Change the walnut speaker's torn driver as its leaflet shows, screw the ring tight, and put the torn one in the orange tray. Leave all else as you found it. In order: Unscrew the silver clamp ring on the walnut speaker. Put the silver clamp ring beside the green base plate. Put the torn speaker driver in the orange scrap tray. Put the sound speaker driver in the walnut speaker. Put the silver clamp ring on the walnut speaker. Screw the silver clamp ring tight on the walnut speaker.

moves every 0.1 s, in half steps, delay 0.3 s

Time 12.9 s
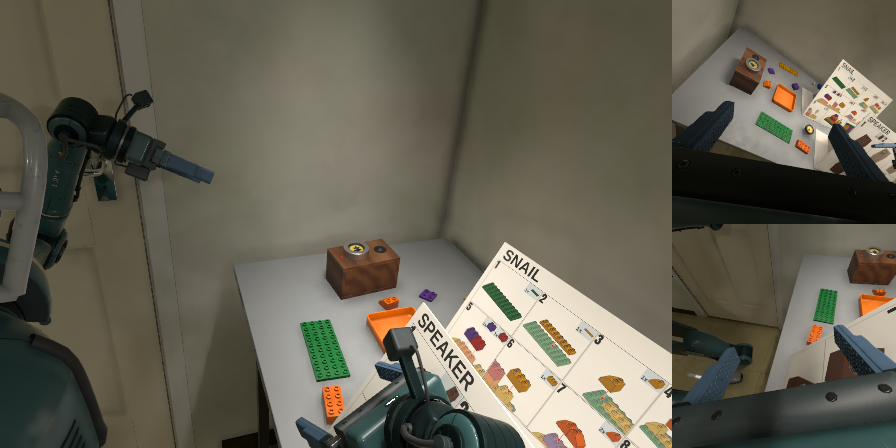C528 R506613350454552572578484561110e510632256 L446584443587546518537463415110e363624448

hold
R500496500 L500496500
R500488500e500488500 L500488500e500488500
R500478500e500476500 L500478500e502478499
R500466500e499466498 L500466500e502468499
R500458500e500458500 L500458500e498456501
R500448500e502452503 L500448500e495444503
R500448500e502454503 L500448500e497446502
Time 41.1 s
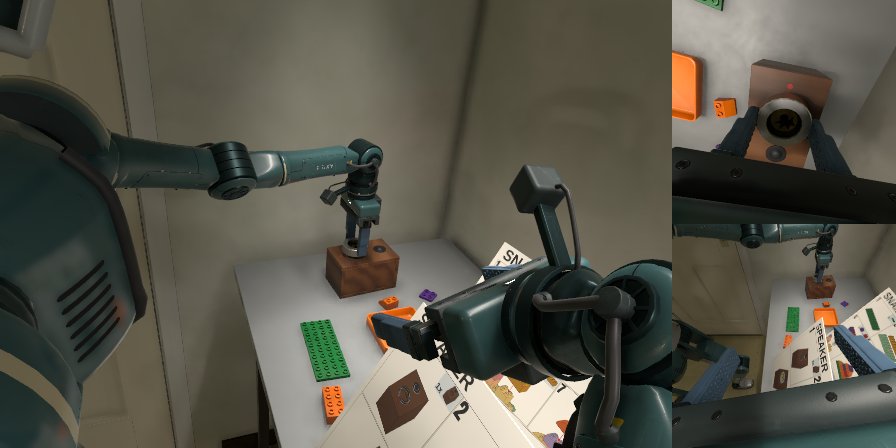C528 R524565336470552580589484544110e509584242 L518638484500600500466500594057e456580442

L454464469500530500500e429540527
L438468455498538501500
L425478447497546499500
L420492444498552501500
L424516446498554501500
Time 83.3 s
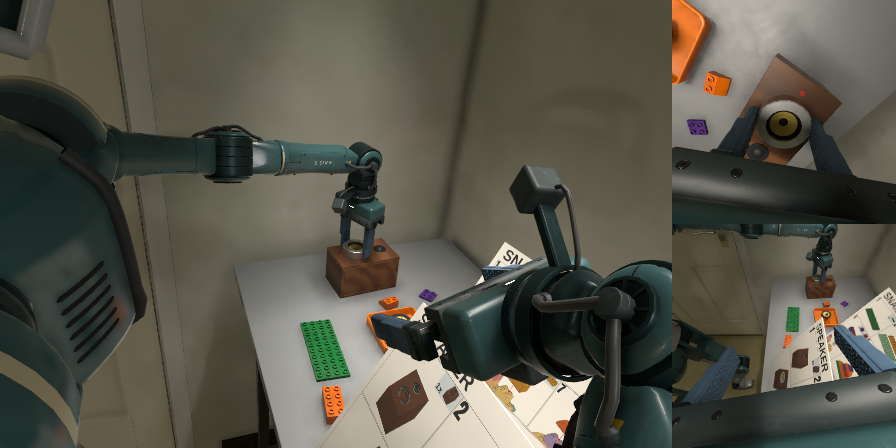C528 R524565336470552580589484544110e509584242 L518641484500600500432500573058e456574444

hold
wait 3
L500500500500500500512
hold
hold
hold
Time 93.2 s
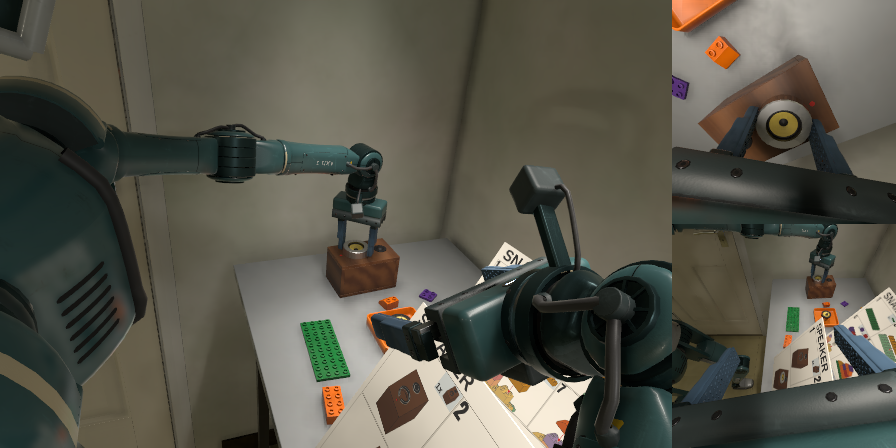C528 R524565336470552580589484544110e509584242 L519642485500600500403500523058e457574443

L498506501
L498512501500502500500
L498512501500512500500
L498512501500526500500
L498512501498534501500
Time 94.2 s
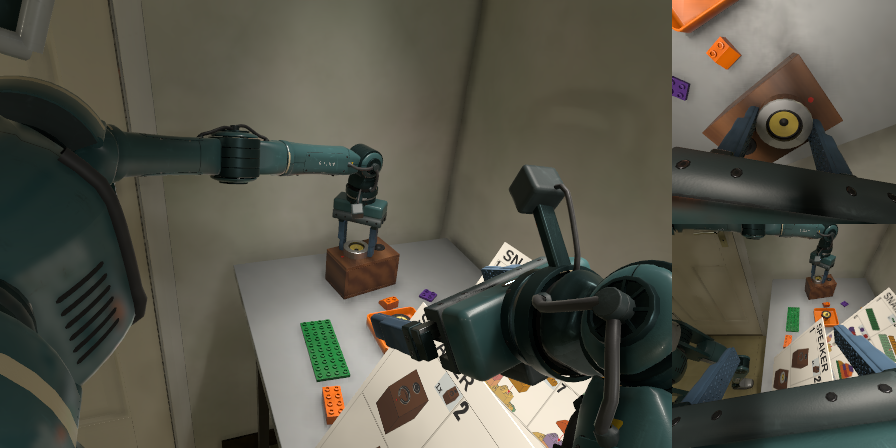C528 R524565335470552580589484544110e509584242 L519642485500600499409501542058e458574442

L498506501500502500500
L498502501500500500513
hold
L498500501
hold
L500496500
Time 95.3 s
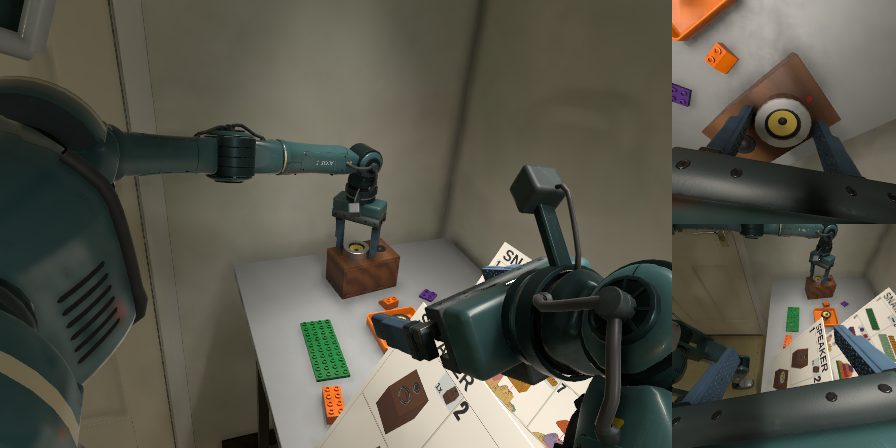C528 R524565336470552580589484544110e509584242 L519640485501600500410501543070e455573446

L455440509517480483500
L445438511522476480506
L430438512525472473500
L420440511526470470504
L419446510523470470500
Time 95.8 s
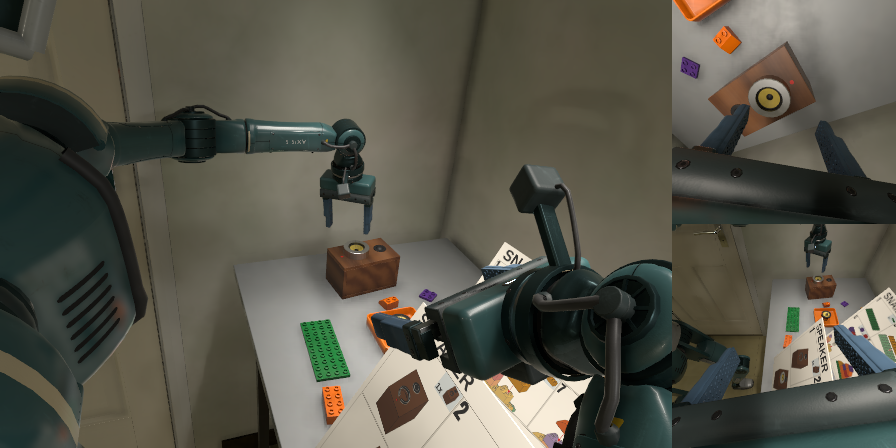C528 R524565336470552580589484544110e509584242 L510625486511598514405506530082e429568459

L426458509520474472503
L440472508516482477500
L459484504510488486500
L481494501503494493500
hold
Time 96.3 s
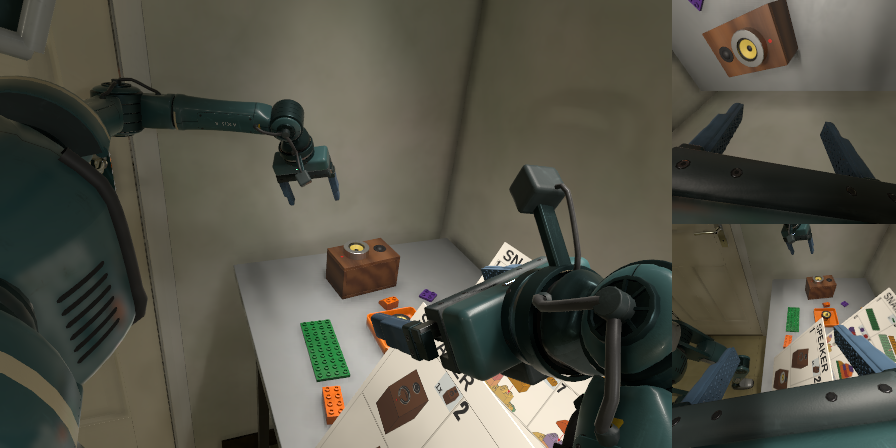C528 R524565335470552580589484544110e509584242 L490612489529588539404527509091e398559462

L501502502500500500500
hold
hold
hold
hold
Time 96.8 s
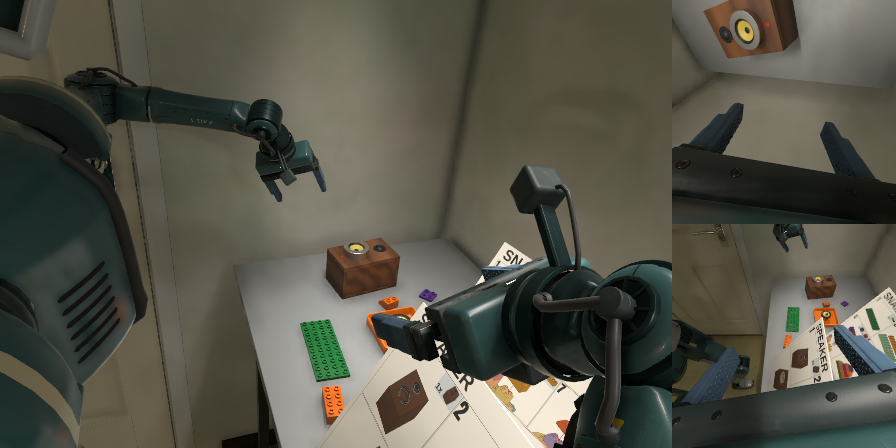C528 R524565336470552580589484544110e509584242 L486611490531585543405532506091e394557462

hold
hold
hold
hold
hold
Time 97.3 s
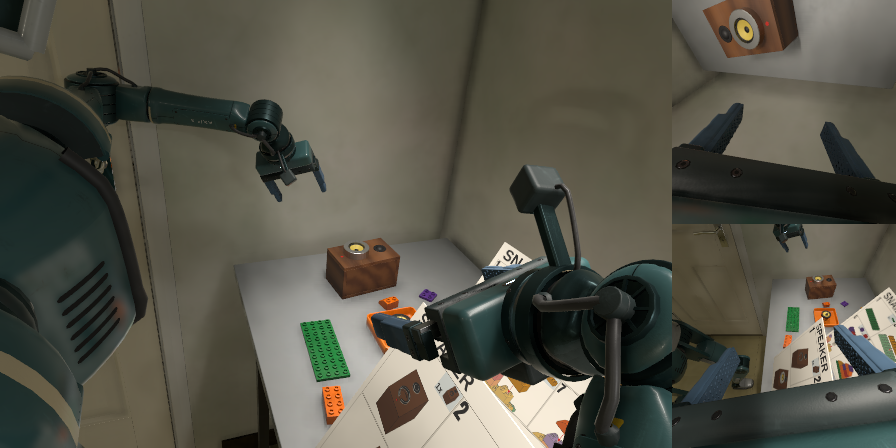C528 R524565336470552580589484544110e509584242 L486611490531585543405532506091e395557462

done
